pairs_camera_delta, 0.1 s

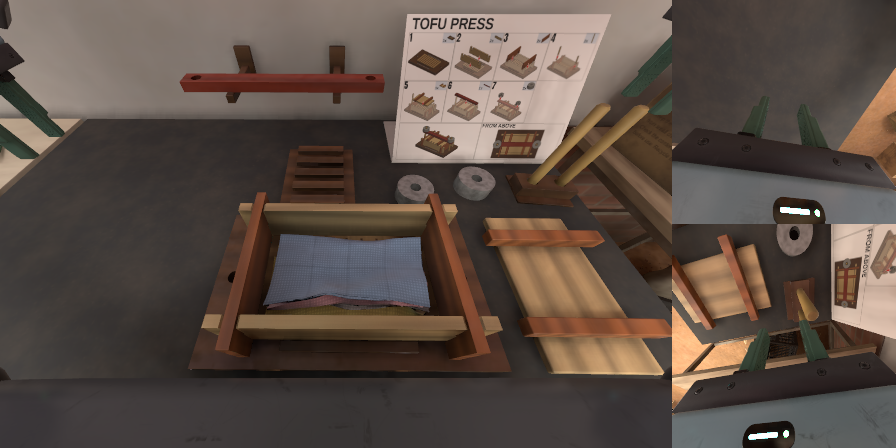R 452 -184 331, 0 59 81, 0 -81 59, 43. L -417 -119 321, 1 58 81, -2 81 -58, 40. Base. Head 0 55. Camera 407, 0 -57 -82

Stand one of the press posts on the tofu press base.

R: position x=+0 y=-2 z=+3 rotation rx=+0.0 ry=-1.2 rz=+0.9 | L: position x=+0 y=+0 z=+0 | base forward=+0 left=+0 turn_left=+0.0
